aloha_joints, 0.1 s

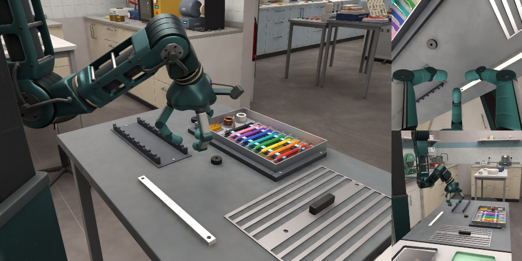R joints 82 -4 125 36 -98 133, 188 -271 86, 2 3 -100, -93 36 -1, 37, tips 0 -28 137, 23 13 137, -23 13 137. Torso joints 819. Base. Camera -418 -412 402, 89 19 -42, 20 -98 -2
[1.426, -0.066, 2.180, 0.626, -1.705, 2.318, 0.25, 0.000, -0.028, 0.137, 0.023, 0.013, 0.137, -0.023, 0.013, 0.137, 0.819, 0.000, 0.000, 0.000]

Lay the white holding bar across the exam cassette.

[1.573, -0.124, 2.241, 0.624, -1.720, 2.288, 0.25, 0.000, -0.034, 0.140, 0.021, 0.012, 0.136, -0.021, 0.012, 0.136, 0.819, 0.000, 0.000, 0.000]
